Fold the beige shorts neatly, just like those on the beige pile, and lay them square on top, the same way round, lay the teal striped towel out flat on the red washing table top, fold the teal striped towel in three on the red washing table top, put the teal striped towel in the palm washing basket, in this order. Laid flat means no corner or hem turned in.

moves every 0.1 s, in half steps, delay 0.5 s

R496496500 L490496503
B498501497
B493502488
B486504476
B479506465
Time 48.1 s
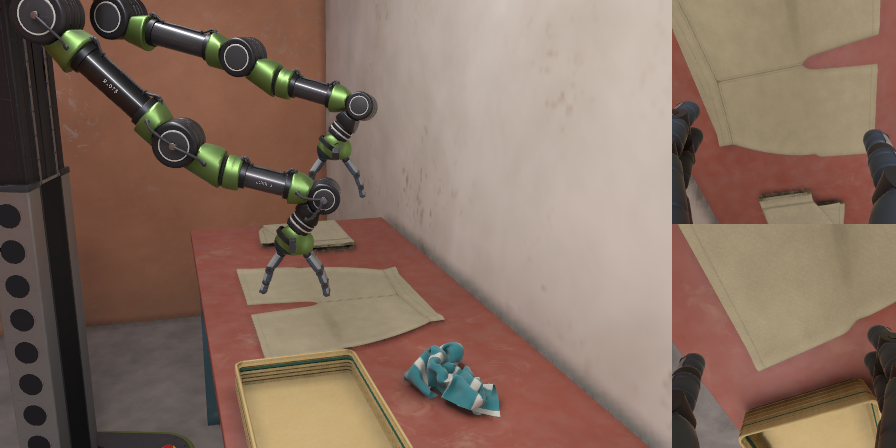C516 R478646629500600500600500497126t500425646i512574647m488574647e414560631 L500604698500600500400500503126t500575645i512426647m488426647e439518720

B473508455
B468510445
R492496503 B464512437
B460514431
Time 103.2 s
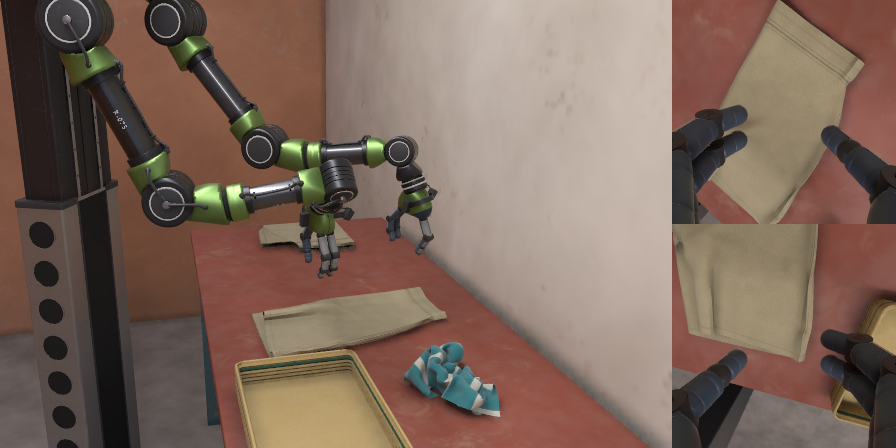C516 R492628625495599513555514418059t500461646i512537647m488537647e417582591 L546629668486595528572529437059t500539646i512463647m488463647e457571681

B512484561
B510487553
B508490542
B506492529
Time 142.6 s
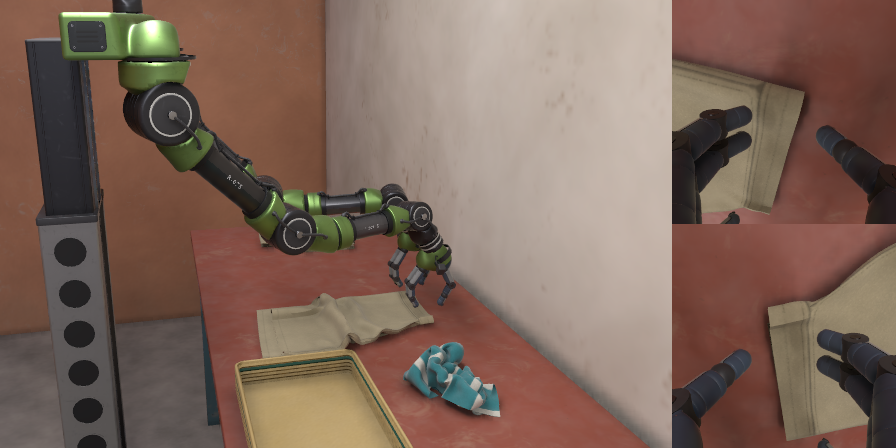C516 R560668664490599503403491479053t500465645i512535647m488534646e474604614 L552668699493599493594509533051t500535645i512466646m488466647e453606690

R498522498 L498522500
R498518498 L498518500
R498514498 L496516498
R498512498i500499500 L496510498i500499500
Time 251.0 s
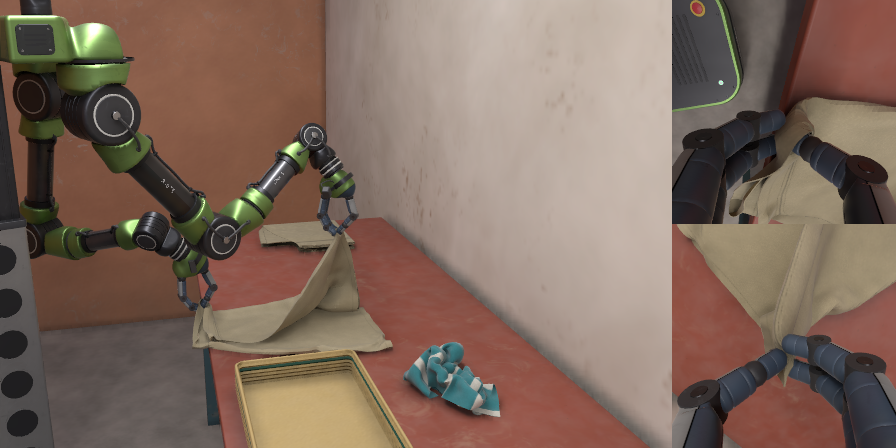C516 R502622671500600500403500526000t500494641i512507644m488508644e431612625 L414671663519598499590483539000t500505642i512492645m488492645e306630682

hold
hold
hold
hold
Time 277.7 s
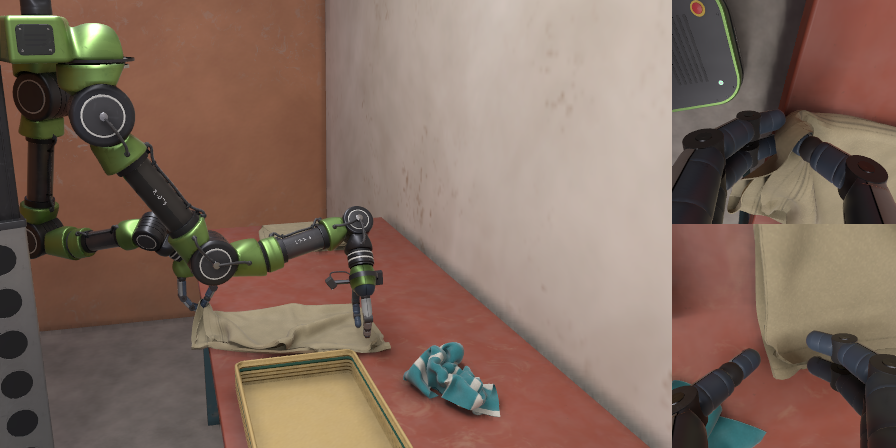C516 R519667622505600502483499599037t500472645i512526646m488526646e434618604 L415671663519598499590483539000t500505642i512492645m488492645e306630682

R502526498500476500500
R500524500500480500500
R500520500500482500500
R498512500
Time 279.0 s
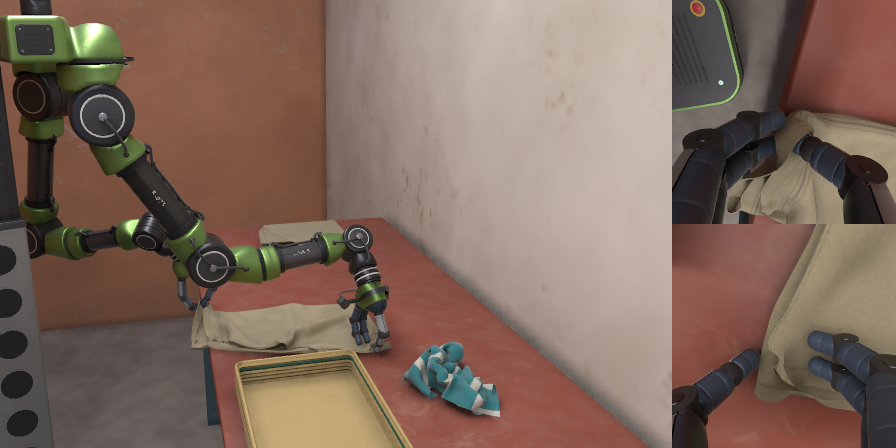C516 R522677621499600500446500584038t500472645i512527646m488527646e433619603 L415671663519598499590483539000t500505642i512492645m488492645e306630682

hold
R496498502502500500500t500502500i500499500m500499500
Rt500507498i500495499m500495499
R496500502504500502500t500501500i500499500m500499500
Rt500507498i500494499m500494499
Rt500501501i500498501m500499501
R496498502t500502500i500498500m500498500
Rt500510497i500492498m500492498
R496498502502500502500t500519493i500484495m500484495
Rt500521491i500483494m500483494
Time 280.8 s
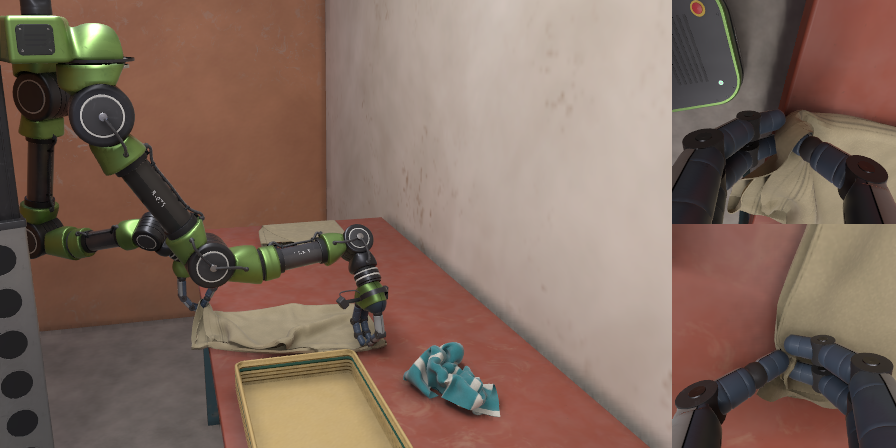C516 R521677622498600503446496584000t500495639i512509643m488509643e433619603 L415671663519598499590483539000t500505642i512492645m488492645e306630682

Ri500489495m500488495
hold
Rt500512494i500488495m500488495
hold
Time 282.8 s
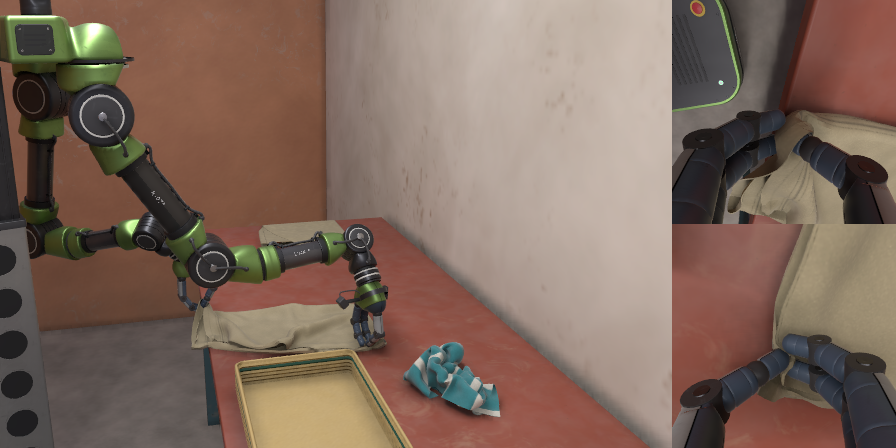C516 R521676623497600504446494584000t500495641i512507644m488508645e433619603 L414671663519598499590483539000t500505642i512492645m488492645e306630682

R509488495506500503500
hold
hold
hold
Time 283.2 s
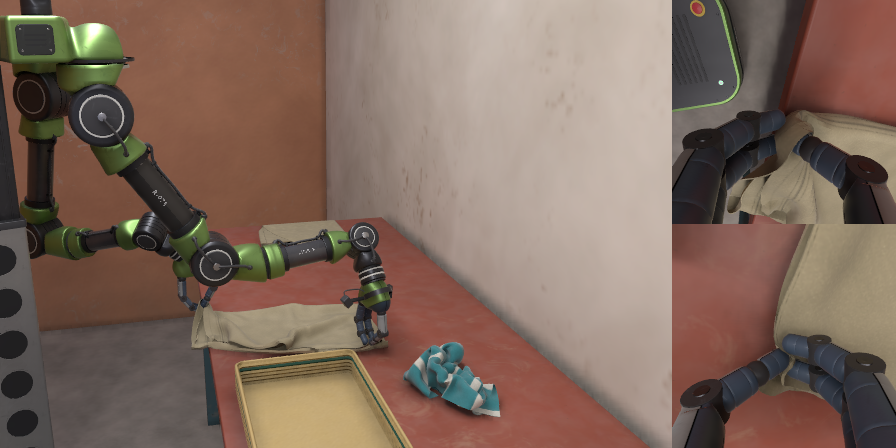C516 R523675622495600508446490584000t500495641i512507644m488508645e435618602 L415671663519598499590483539000t500505642i512492645m488492645e306630682

hold
R500500500502500502500
R502502498506502503500
R504502498509504505500
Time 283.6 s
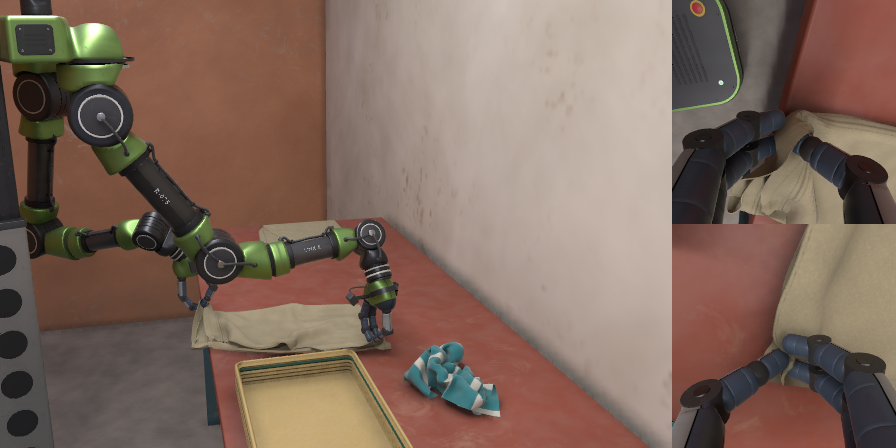C516 R525673621492599512447486583000t500495641i512507644m488508645e438616602 L415671663519598499590483539000t500505642i512492645m488492645e306630682

R506502495511504507500
R506504495513506509500
R507504493515506508500
R507504495515506508500
R506504495515506506500
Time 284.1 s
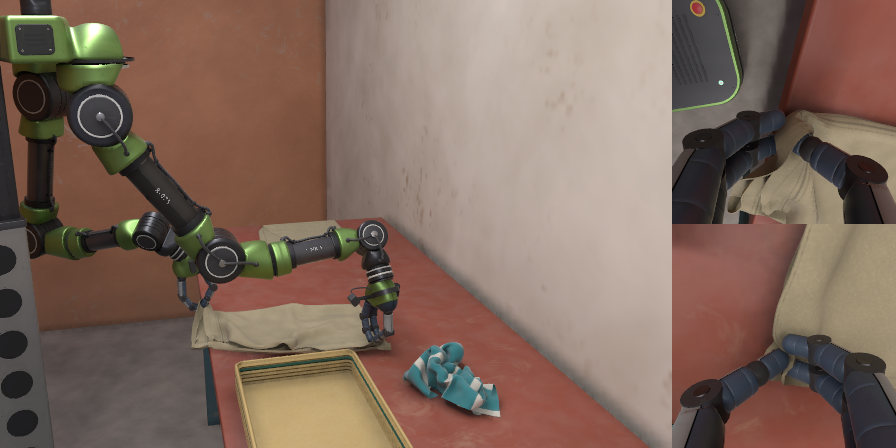C516 R526673621491598515448483583000t500495641i512507644m488508645e439616601 L415671663519598499590483539000t500505642i512492645m488492645e306630682

R506504495513504507500
R504502498509504505500
R504500496t500507497i500492497m500491497
R502498496t500496502i500502500m500501500
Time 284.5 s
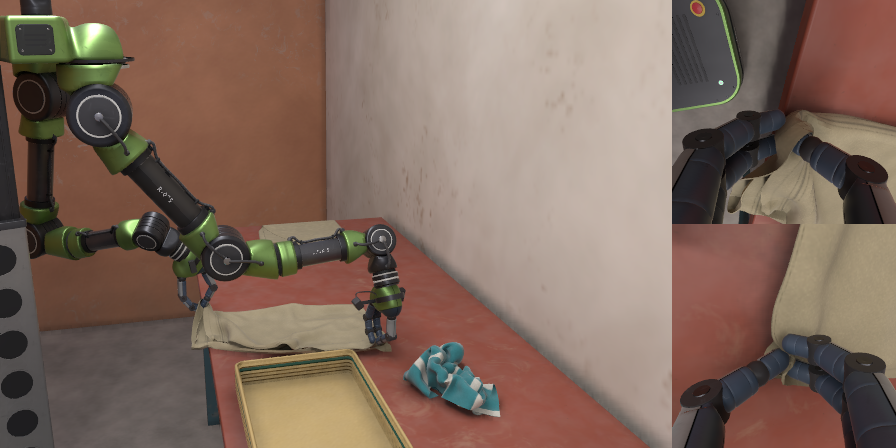C516 R527674620486596523452473583000t500495641i512507644m488508645e443614600 L415671663519598499590483539000t500505642i512492645m488492645e306630682

R501496494t500487504i500510502m500509502
R499494494t500487504i500509502
R499494494t500483503i500514502m500513501
R500494496t500493501i500506501m500505500
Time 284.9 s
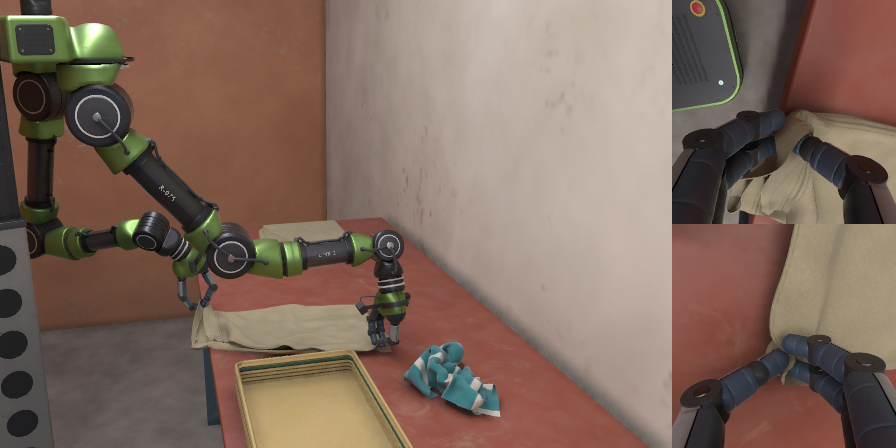C516 R528675620483594529455466583000t500495641i512507644m488508645e445612598 L415671663519598500590483539000t500505642i512492645m488492645e306630682

R502496496t500493500i500507500m500507500
R501494494
R503488488t500496500i500505500m500505500
R502478484
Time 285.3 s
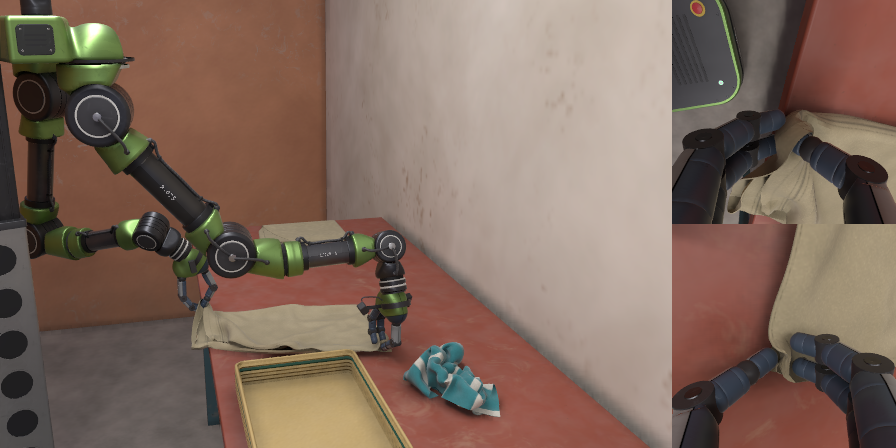C516 R529675619483594530455466583013t500484645i512515646m488515646e446612598 L415671663519598499590483539000t500505642i512492645m488492645e306630682

R502470486500498496500
R501462490497496492500
R495458494492494487500
R490456497490492483500
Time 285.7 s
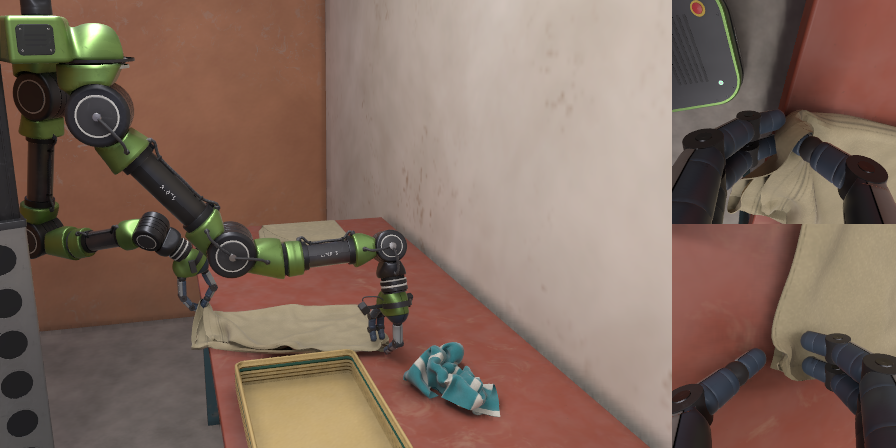C516 R529674618483594530455466583029t500476645i512522647m488522647e446611598 L415671663519598499590483539000t500505642i512492645m488492645e306630682

R484458498488490481500
R480458498488490479500
R478460498488490481500
R477464497488490483500
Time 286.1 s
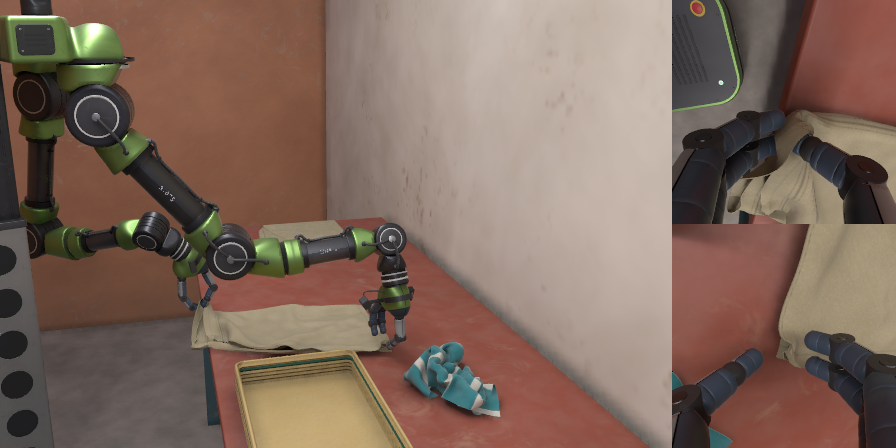C516 R530669615486595528453468582033t500474645i512525647m488525647e445612597 L415671663519598500590483539000t500505642i512492645m488492645e306630682

R479470496490492485500
R479478496492494487500
R486486498495496493500
hold
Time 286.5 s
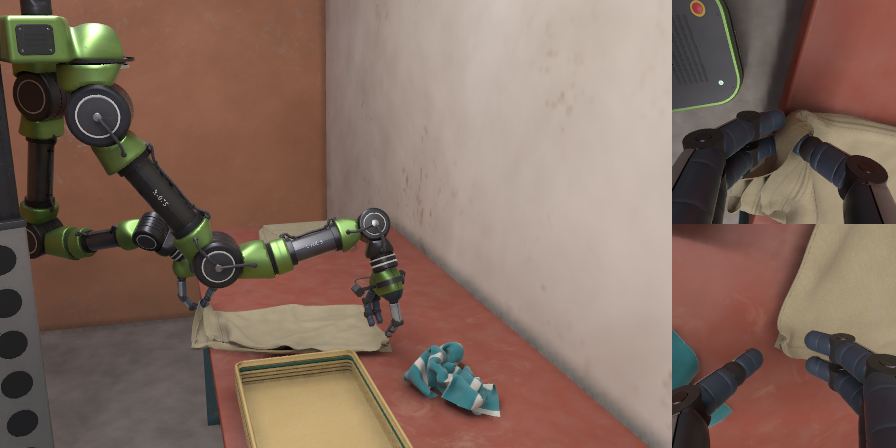C516 R527661615497598520444482581033t500474645i512525647m488525647e437618597 L415671663519598499590483539000t500505642i512492645m488492645e306630682

hold
hold
R488496501500496498500t500497500i500503500m500503500
R474494503500492498500
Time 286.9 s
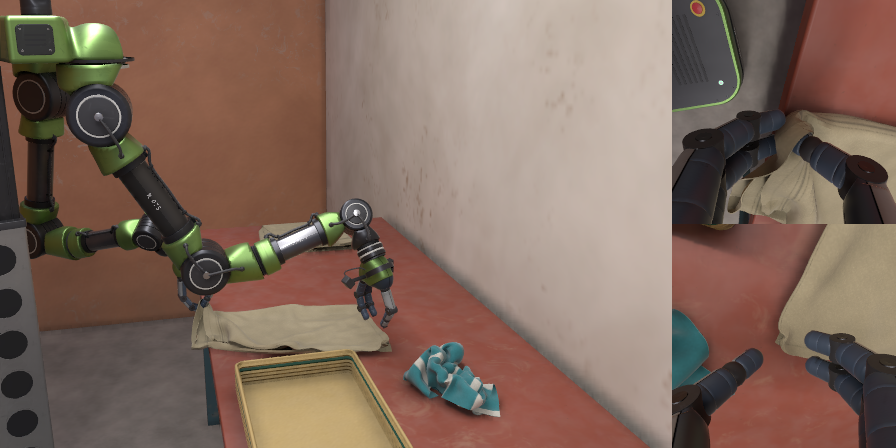C516 R524657614504599515440491579033t500474645i512525647m488525647e431621597 L415671663519598499590483539000t500505642i512492645m488492645e306630682

R462492506502488498500t500497500m500503500
R455490507502488498500
R449490508502486498500
R445490508500484496500
R439492509500482496500
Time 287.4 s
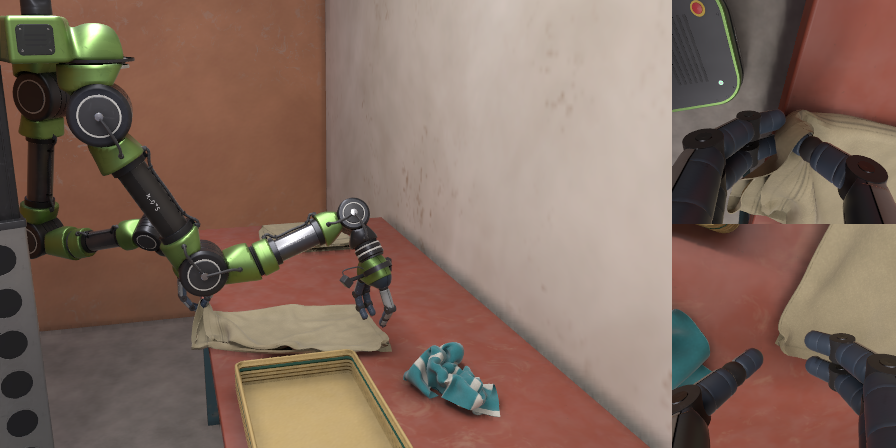C516 R524656614505599514439491579034t500474645i512525647m488525647e430622597 L415671663519598499590483539000t500505642i512492645m488492645e306630682

R435492509502480496500
R431492510502478498500
R427492510502478498500
R425494511502476496500
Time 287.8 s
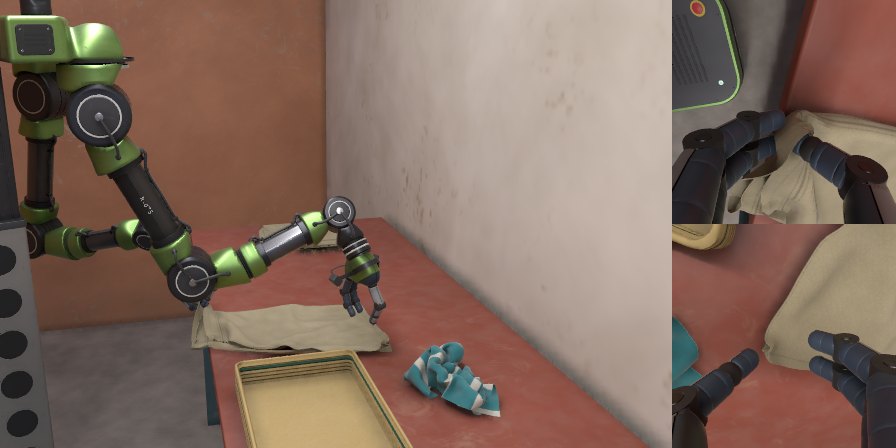C516 R517655615505599515433492574040t500471645i512528647m488528647e423625596 L414671663519598499590483539000t500505642i512492645m488492645e306630682

R423496511502476496500
R419496513502476496500
R417496513502474496500
R417498513502474496500
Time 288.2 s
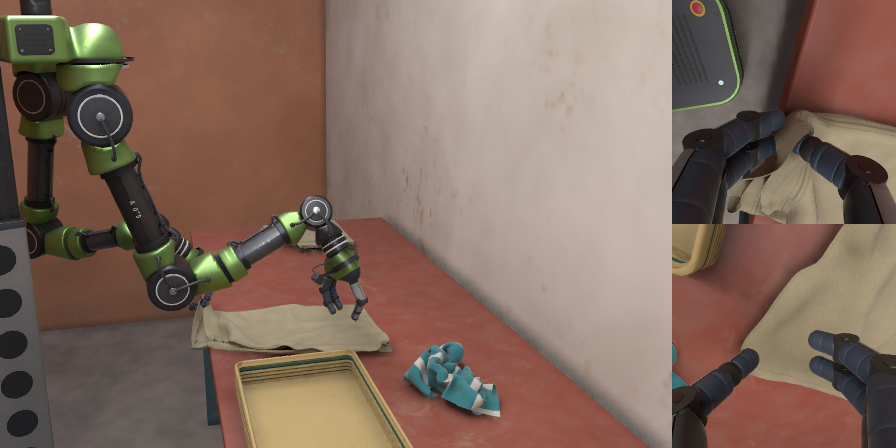C516 R506654617506598516424494565040t500471645i512528647m488528647e413629593 L415671663519598499590483539000t500505642i512492645m488492645e306630682

R417500513500474496500
R415500514498474496500
R415502514498472496500
R415504514498472498500
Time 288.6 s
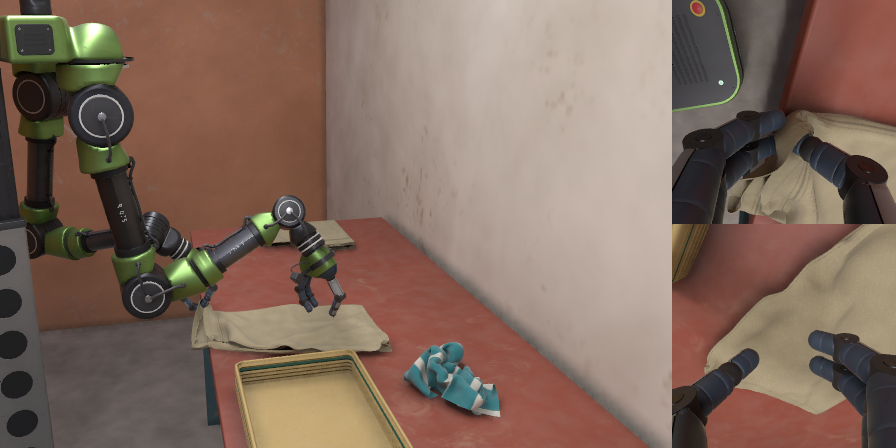C516 R492653619506598518415495553040t500471645i512528647m488528647e400631589 L414671663519598499590483539000t500505642i512492645m488492645e306630681

R417506513498472498500
R419508513498472498500
R421508513498474496500
R423510513498474496500
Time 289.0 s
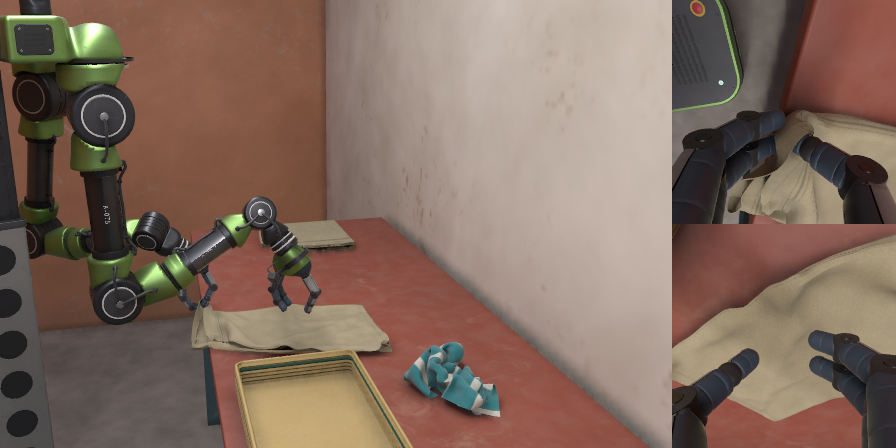C516 R475653622506598518407499537040t500471645i512528647m488528647e383632582 L414671663519598499590483539000t500505642i512492645m488492645e306630681

R425512513498476498500
R429512512498476498500
R433512512500478498500
R437512511500478498500
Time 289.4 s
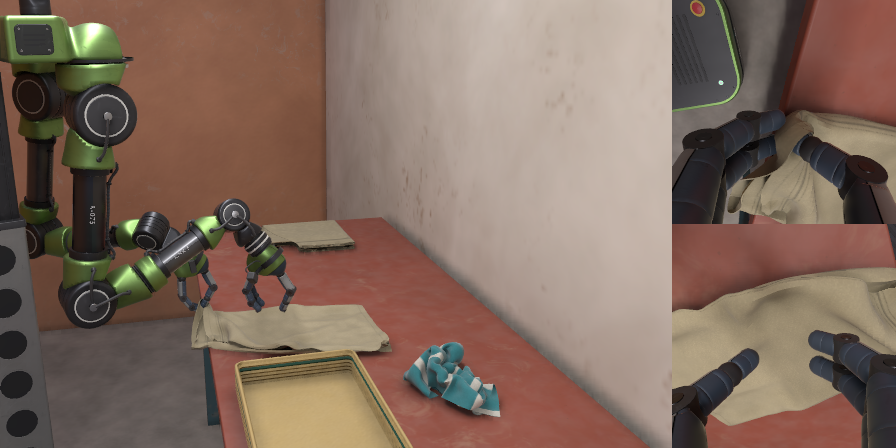C516 R460654624504598517402501520040t500471645i512528647m488528647e372630574 L414671663519598499590483539000t500505642i512492645m488492645e306630681

R441512509498480498500
R447512508498482498500
R453512509500484498500
R459510509500486498500
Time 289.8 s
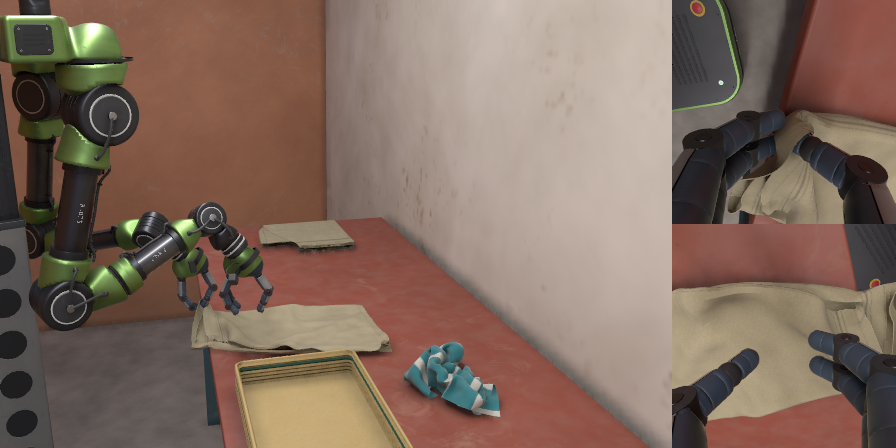C516 R449656626504599516400503507040t500471645i512528647m488528647e366628566 L414671663519598499590483539000t500505642i512492645m488492645e306630681

R464510506500488500500
R476506505500492500500
hold
R496500500
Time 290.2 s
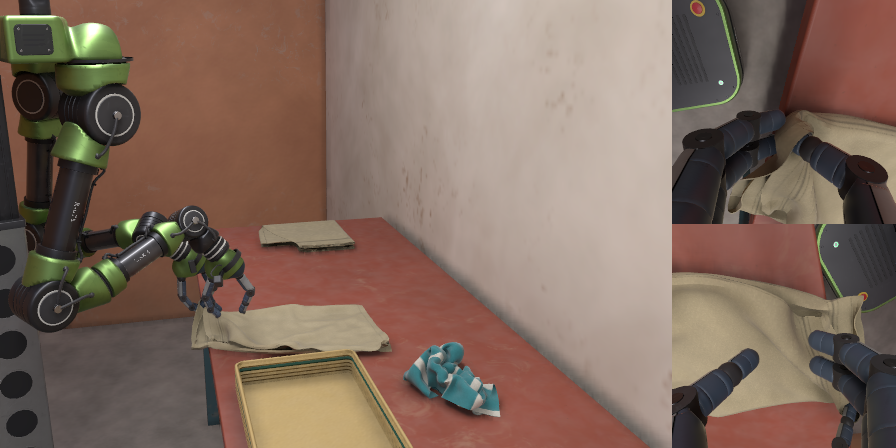C516 R438658628504599515400505494040t500471645i512528647m488528647e363624556 L414671663519598499590483539000t500505642i512492645m488492645e306630681

hold
hold
hold
hold
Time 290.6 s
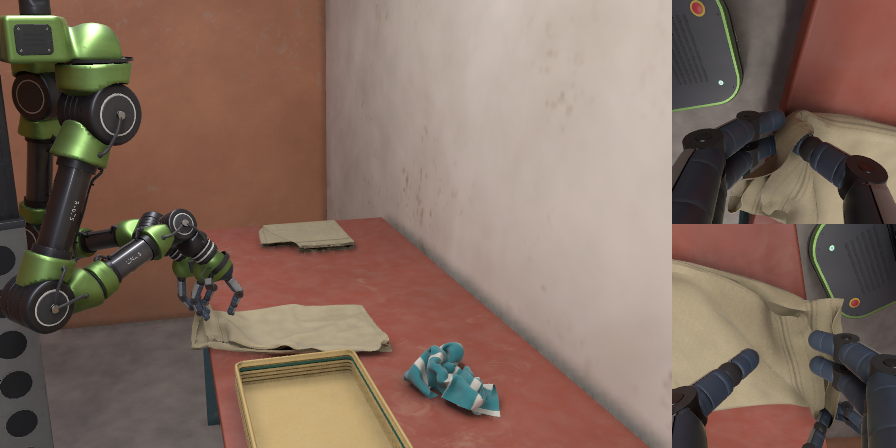C516 R431660629503599515401505486040t500471645i512528647m488528647e363622549 L414671663519598499590483539000t500505642i512492645m488492645e306630681

R500500500
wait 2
L500500500
R498502500
Re500486498 L500502500e498486500
Re500474496 Le496476500
Re498464496 Le496466500
Re498460496 Le496462500
Re498456496 Le496456500
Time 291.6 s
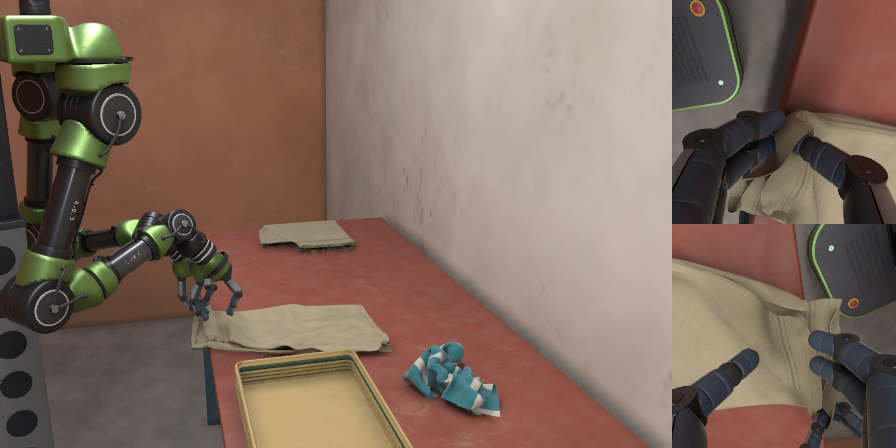C516 R431660629503599515401505486040t500471645i512528647m488528647e363622550 L414671663519598499590483539000t500505642i512492645m488492645e306630681

R500500500e498452496 Le498452500
Re500450498 Le498450500
Re500450498 Le500450500
Re500450498 Le500450500
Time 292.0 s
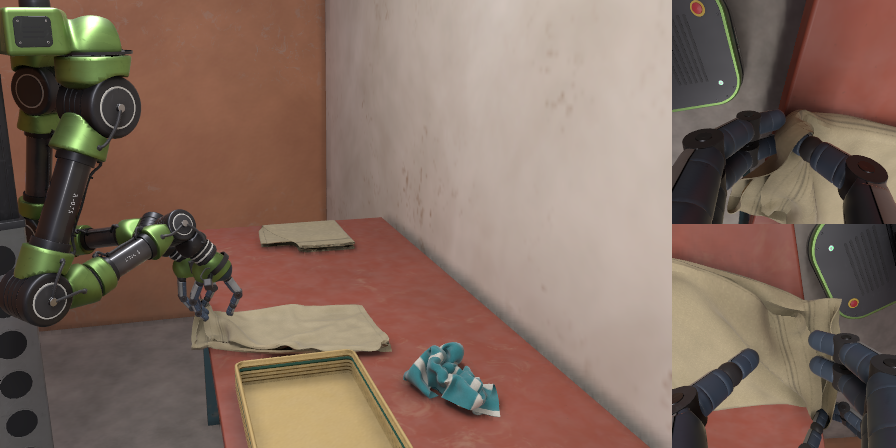C516 R431661629503599515401505486040t500471645i512528647m488528647e363616549 L415671663519598499590483539000t500505642i512492645m488492645e306625682

Re502452500 Le502452500
Re502456500 Le502456500
R498498500e502462502 L498498500e504460500
Re502468502 Le502466500
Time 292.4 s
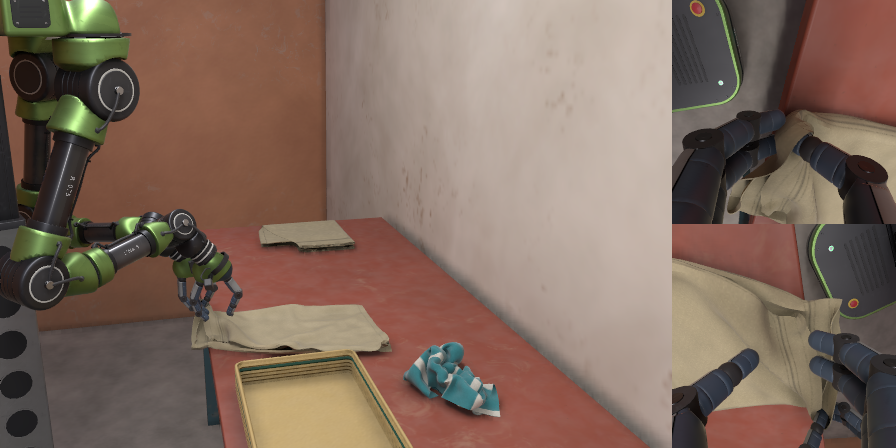C516 R431661629503599515401505486040t500471645i512528647m488528647e362607549 L415671663518598499590483539000t500505642i512492645m488492645e306616682

Re502474502 Le502472500
hold
hold
hold
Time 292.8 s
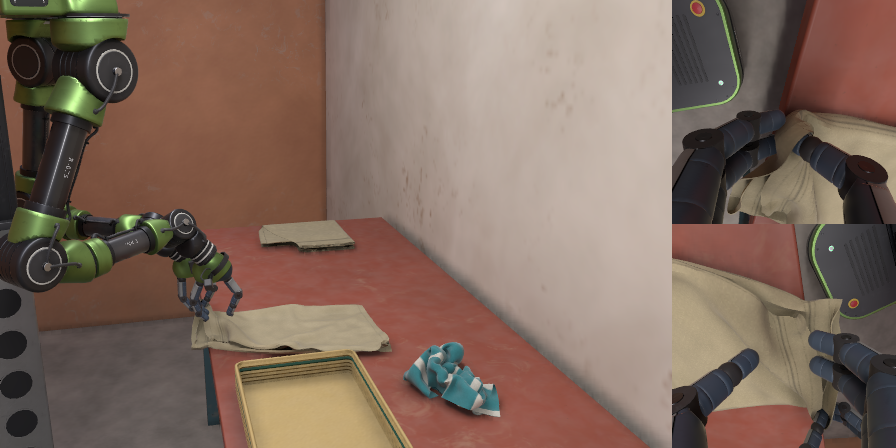C516 R431661629503599515401505486040t500471645i512528647m488528647e362601549 L415671663519598499590483539000t500505642i512492645m488492645e306610681

hold
hold
R500498504 L498498502 B499500498
R503498508500498500500 L499498506500498500500 B498501495
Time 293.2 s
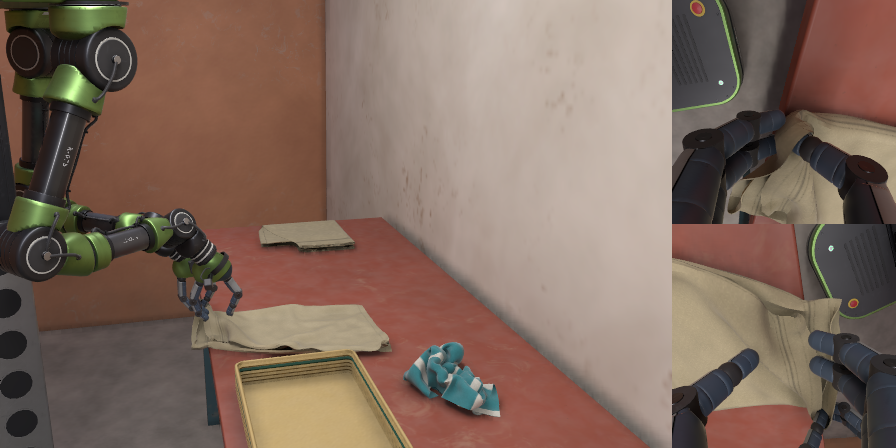C516 R431661630503599515401505486040t500471645i512528647m488528647e363596549 L414671663519598499590483539000t500505642i512492645m488492645e307605681

R503498512500496500500 L499498510500496500500 B498502492
R504498514500496500500 L499498512500494500500 B498502491
R506498517500494500500 L500498516500494500500 B497502489
R508500521500494500500 L500498518500494500500 B496502486
R509500523500492500500 L500498520500494500500 B495502484
R509498527500492500500 L500500520500492500500 B494503483
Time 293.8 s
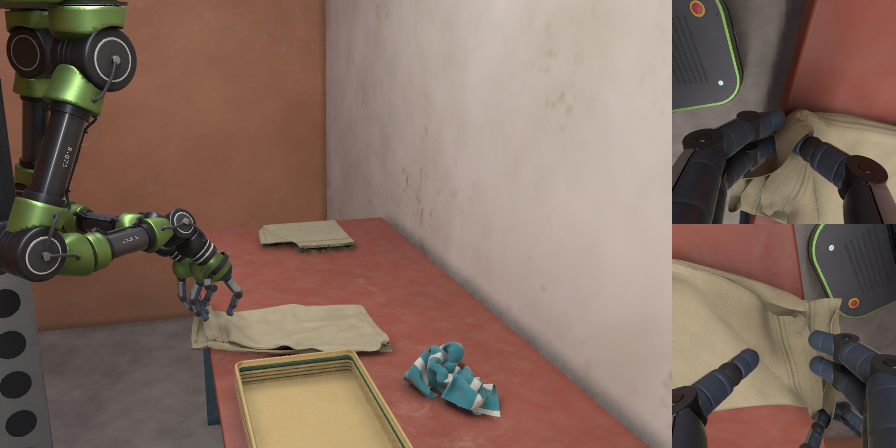C516 R431660629503599515401505486040t500471645i512528647m488528647e362597549 L414671663519598499591483539000t500505642i512492645m488492645e307605682

R509498529500492500500 L500500522500490500500 B494504482
R512498533500490500500 L499498526500490500500 B494504480
R512498535500490500500 L499498528500490500500 B494503479
R514500537500488500500 L501500530502490500500 B494504478
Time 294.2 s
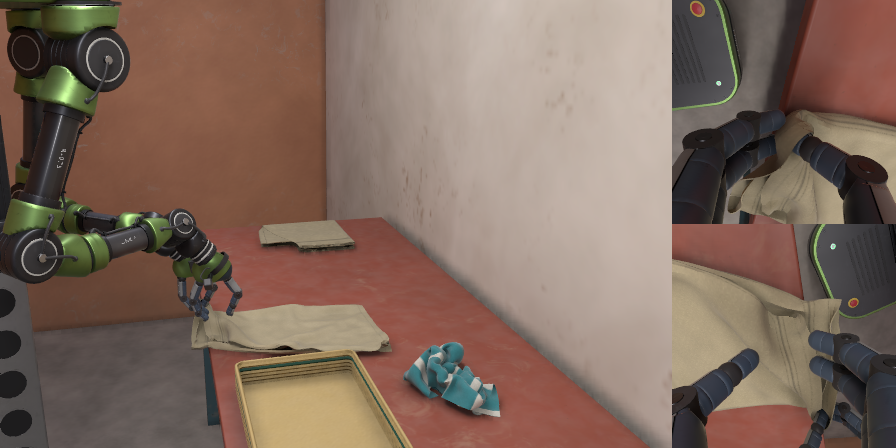C516 R431660629503599515401505486040t500471645i512528647m488528647e360598550 L415671663518598499591483539000t500505642i512492645m488492645e307605682

R514500535500490500500 L501500530502488500500 B493504478
R514498537500488500500 L501500530500488500500 B493504477
R512498537500488498500 L499498530500488500500 B493504477
R512498539500488498500 L499498530500488500500 B493504477
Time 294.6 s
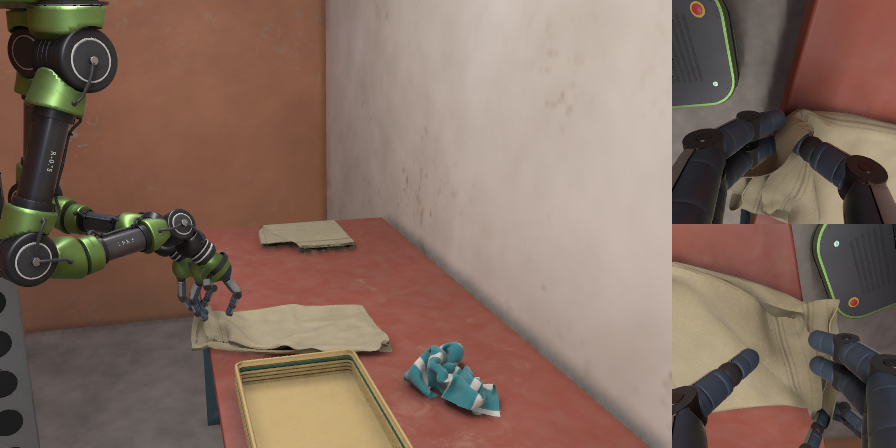C516 R431660629503599515401505486040t500471645i512528647m488528647e357600553 L414671663518598499591483539000t500505642i512492645m488492645e307605683

R512500539500490500500 L502498532500488500500 B493504477
R514498537502490500500 L501498530500490498500 B493504477
R514500535502490500500 L501500528500490498500 B494504478
R514498533500490500500 L499500526502490500500 B494504479
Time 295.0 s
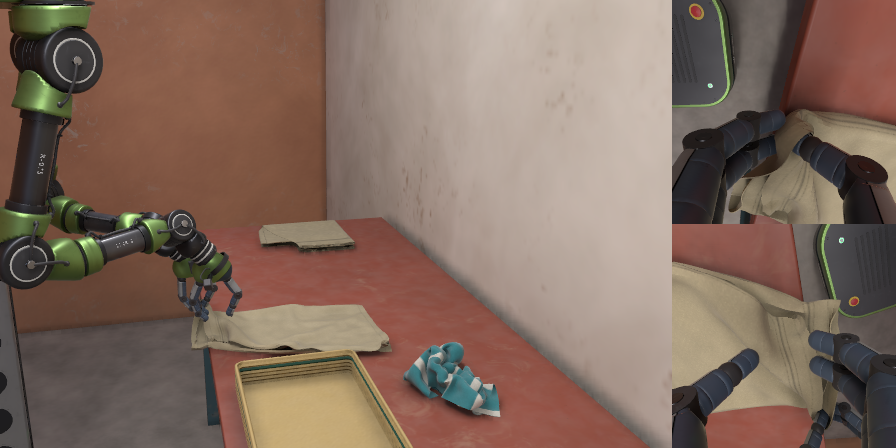C516 R431660629503599515401505486040t500471645i512528647m488528647e352603556 L415671663518598499591483539000t500505642i512492645m488492645e308605684

R512498533500490500500 L501498526502490500500 B494504481
R512498531500490500500 L501498524500490500500 B494503482
R509498527500492500500 L500498522500492500500 B495503484
R509500523500492500500 L500500520500492500500 B496503485
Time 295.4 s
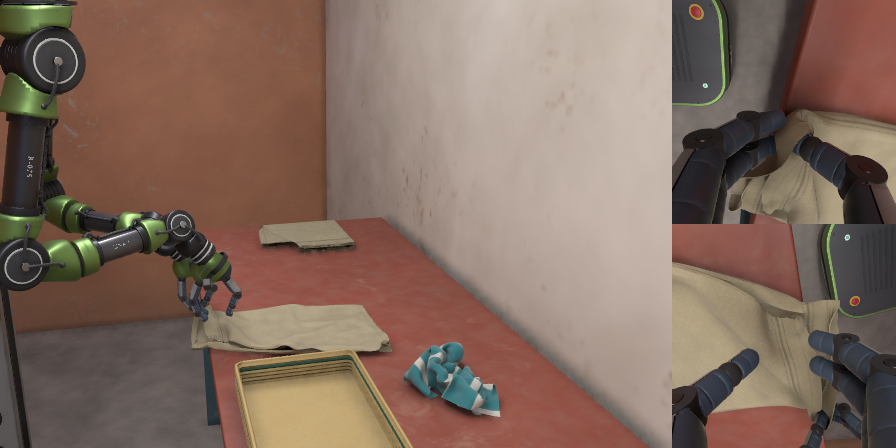C516 R431660629503599515401505487040t500471645i512528647m488528647e349604559 L415671663519598499591483539000t500505642i512492645m488492645e308605685

R506500521 L500500518 B497502487
R506498519502494500500 L500500516500494500500 B497501489
R506498513 L501498512 B497501492
R503500508500496500500 L501498506502496500500 B498502494
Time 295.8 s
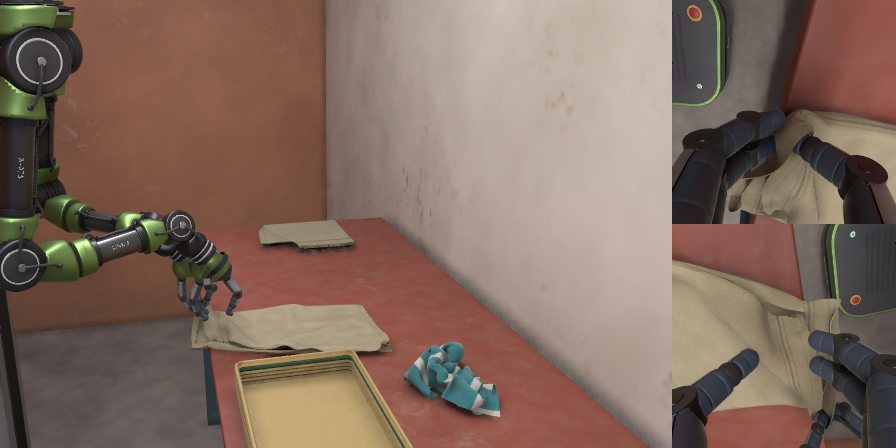C516 R431660629503599515401505486040t500471645i512528647m488528647e347606562 L414671663519598499591483539000t500505642i512492645m488492645e308605686

R501500506 L498498504 B499501496
hold
R500498502
hold
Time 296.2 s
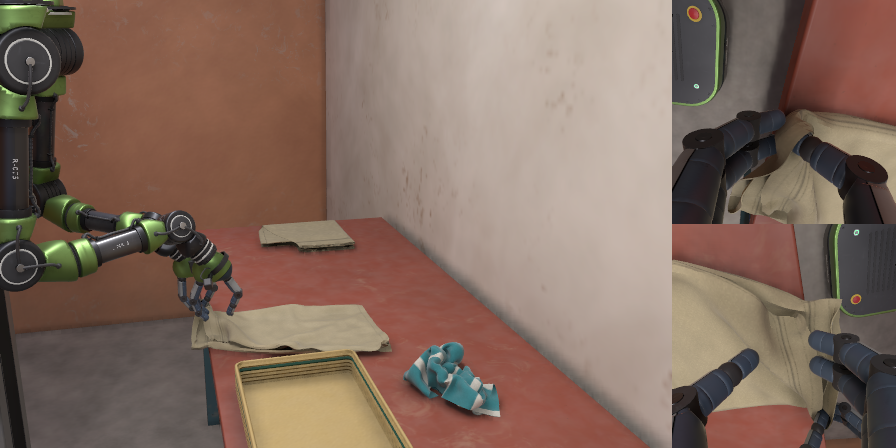C516 R432660629503599515401505486040t500471645i512528647m488528647e347606563 L415671663519598499591483539000t500505642i512492645m488492645e309605686

hold
hold
R496504500t500502500i500498500m500499500
R492508501498498498500t500508498i500494499m500494499
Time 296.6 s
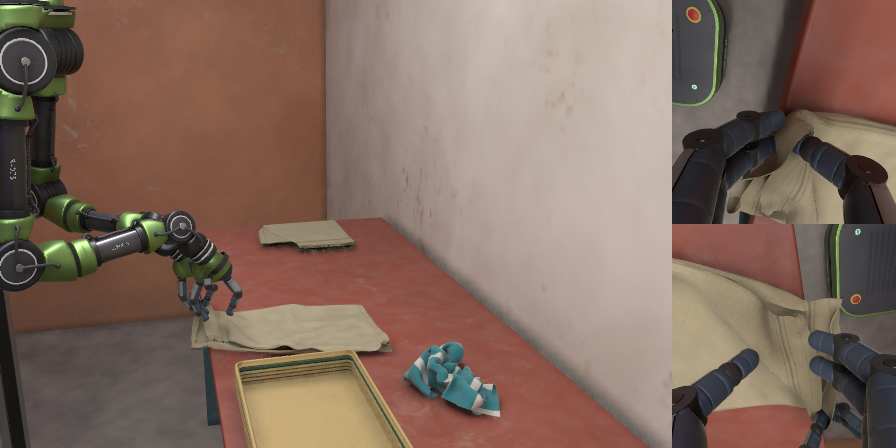C516 R431660630503599515401505486040t500471645i512528647m488528647e346606564 L415671663519598500590483539000t500505642i512492645m488492645e309605686

R490514501t500503499i500497499m500498499
R488518501496498498500t500509497i500492498m500492498
R488522501496498498500t500498501i500501500m500500501
R486524504496498498500m500501501
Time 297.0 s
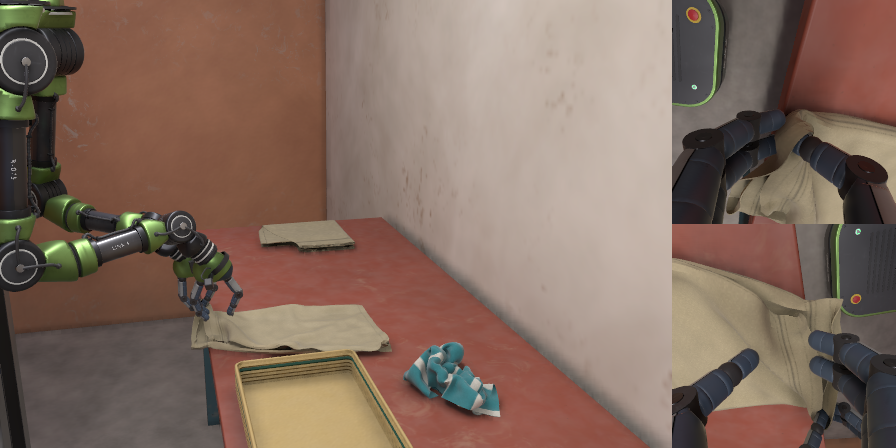C516 R432661630503599515401505486040t500471645i512528647m488528647e346606564 L415671663519598500590483539000t500505642i512492645m488492645e309605686

R488526503496498498500
R488528503496498498500i500502501
R490528501496498498500
R492528501496498498500
